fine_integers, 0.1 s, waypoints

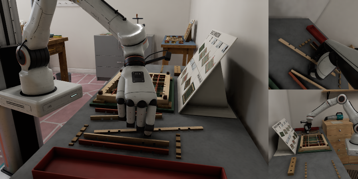R 711 -151 -13, 1 0 -100, 53 -85 1, 10, tips 25 44 155, 25 89 156, 9 62 106, -14 57 94, -31 55 85. Camera 929 -645 314, -43 84 -34, 89 46 0
71071,-15119,-1278,30167,8598,151,1007,2454,4406,15483,2500,8930,15619,889,6156,10552,-1398,5694,9418,-3057,5530,8508

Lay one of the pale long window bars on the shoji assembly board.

71120,-15137,-1252,30202,8467,165,291,2454,4903,15484,2500,8530,15719,884,6164,10573,-1385,5693,9347,-3042,5478,8441
